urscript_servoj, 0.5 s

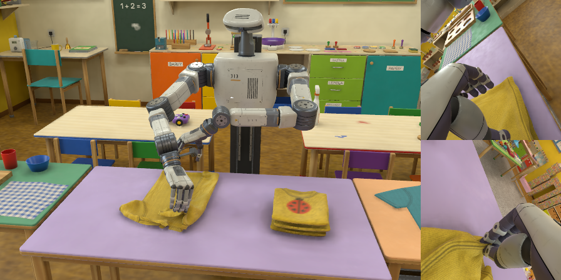R joints 74 21 -71 44 81 -41 -31, 806 -160 62, 26 -5 -96, 72 68 16, 0, tips 13 43 124, 23 53 126, 4 47 124, -12 47 122, -27 49 109. L joints 77 6 -87 89 82 -44 -6, 463 -207 92, 1 -17 -99, -7 98 -17, 70, tips 15 -4 124, 22 -89 125, 4 -89 125, -13 -90 122, -28 -90 109. Torso joints 578. Camera 1933 89 752, -92 -13 -37, -13 99 -1
servoj([1.2906, 0.3639, -1.2464, 0.7628, 1.4131, -0.7106, -0.5337]) # right
rq_move(255) # right
set_thumb([0.013, 0.043, 0.124]) # right
set_index([0.023, 0.053, 0.126]) # right
set_middle([0.004, 0.047, 0.124]) # right
set_ring([-0.012, 0.047, 0.122]) # right
set_little([-0.027, 0.049, 0.109]) # right
servoj([1.3471, 0.1128, -1.5181, 1.5452, 1.4239, -0.7765, -0.1058]) # left
rq_move(69) # left
set_thumb([0.015, -0.004, 0.124]) # left
set_index([0.022, -0.089, 0.125]) # left
set_middle([0.004, -0.089, 0.125]) # left
set_ring([-0.013, -0.090, 0.122]) # left
set_little([-0.028, -0.090, 0.109]) # left
set_torso([0.578])

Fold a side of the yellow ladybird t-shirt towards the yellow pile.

servoj([1.2962, 0.2810, -1.2377, 0.6757, 1.5020, -0.6730, -0.6804]) # right
set_thumb([0.019, 0.072, 0.110]) # right
set_index([0.019, 0.032, 0.117]) # right
set_middle([0.005, 0.041, 0.121]) # right
set_little([-0.027, 0.050, 0.109]) # right
set_index([0.021, -0.089, 0.125]) # left
set_ring([-0.012, -0.090, 0.121]) # left
set_little([-0.028, -0.091, 0.109]) # left
